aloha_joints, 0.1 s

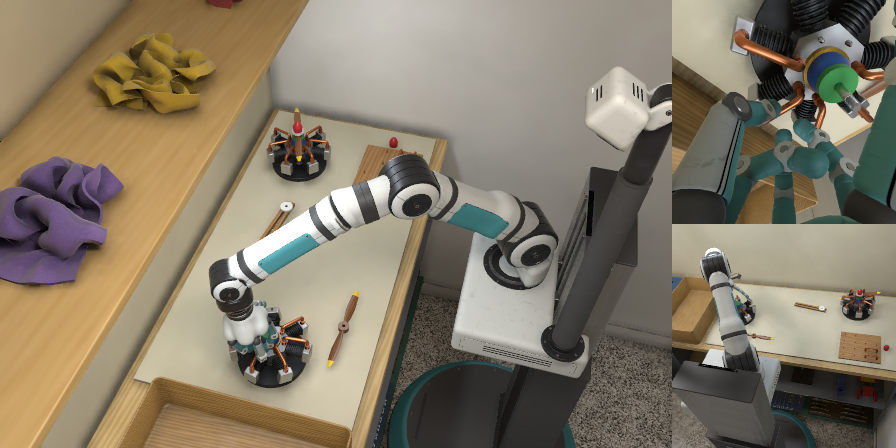R joints -30 46 75 4 67 -146, 586 325 136, -15 -2 -99, -98 10 14, 20, tips 0 -18 147, 110 -36 130, 10 14 147, -11 14 147, 20 7 93. Torso joints 729. Base. Camera 172 1082 1487, 19 -64 -74, -96 -28 0
[-0.529, 0.808, 1.303, 0.063, 1.165, -2.540, 0.12, 0.000, -0.018, 0.147, 0.110, -0.036, 0.130, 0.010, 0.014, 0.147, -0.011, 0.014, 0.147, 0.020, 0.007, 0.093, 0.729, 0.000, 0.000, 0.000]

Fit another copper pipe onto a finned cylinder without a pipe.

[-0.500, 0.706, 1.370, 0.056, 1.196, -2.472, 0.12, 0.000, -0.018, 0.146, 0.111, -0.037, 0.129, 0.010, 0.014, 0.147, -0.010, 0.014, 0.147, 0.020, 0.007, 0.094, 0.729, 0.000, 0.000, 0.000]
